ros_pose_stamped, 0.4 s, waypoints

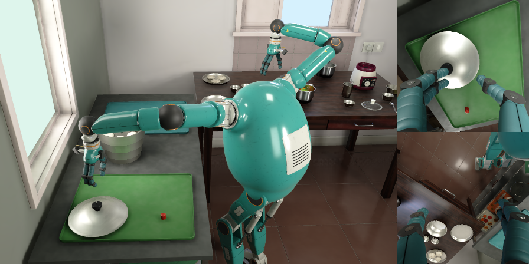R 245 -365 331, 0 0 -100, 0 100 0, 126, tips 0 -75 146, 12 74 147, -12 74 147. L 204 741 159, -1 0 -100, 48 -88 0, 52, tips 0 35 145, 12 -34 146, -12 -34 146. Base. Camera -903 1222 1046, 64 -58 -51, -67 -74 2
right_pose: {position: {x: 0.2447, y: -0.3649, z: 0.3314}, orientation: {x: 0.000, y: 1.000, z: 0.001, w: 0.000}}
right_gripper: {position: 0.1261}
right_thumb: {thumb_x: 0.0000, thumb_y: -0.0749, thumb_z: 0.1456}
right_index: {index_x: 0.0115, index_y: 0.0736, index_z: 0.1467}
right_middle: {middle_x: -0.0115, middle_y: 0.0736, middle_z: 0.1467}
left_pose: {position: {x: 0.2044, y: 0.7405, z: 0.1588}, orientation: {x: -0.969, y: -0.247, z: 0.005, w: 0.001}}
left_gripper: {position: 0.0518}
left_thumb: {thumb_x: 0.0000, thumb_y: 0.0346, thumb_z: 0.1454}
left_index: {index_x: 0.0115, index_y: -0.0344, index_z: 0.1460}
left_middle: {middle_x: -0.0115, middle_y: -0.0342, middle_z: 0.1463}
base: {forward: 0.0000, left: 0.0000, turn_left: 0.000}

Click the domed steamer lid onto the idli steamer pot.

right_pose: {position: {x: 0.2448, y: -0.3648, z: 0.3313}, orientation: {x: 0.000, y: 1.000, z: 0.000, w: 0.000}}
left_pose: {position: {x: 0.1716, y: 0.7747, z: 0.1149}, orientation: {x: -0.969, y: -0.246, z: 0.005, w: 0.002}}
left_thumb: {thumb_x: 0.0000, thumb_y: 0.0351, thumb_z: 0.1455}
left_index: {index_x: 0.0115, index_y: -0.0345, index_z: 0.1460}
left_middle: {middle_x: -0.0115, middle_y: -0.0343, middle_z: 0.1462}
base: {forward: 0.0001, left: 0.0000, turn_left: 0.000}
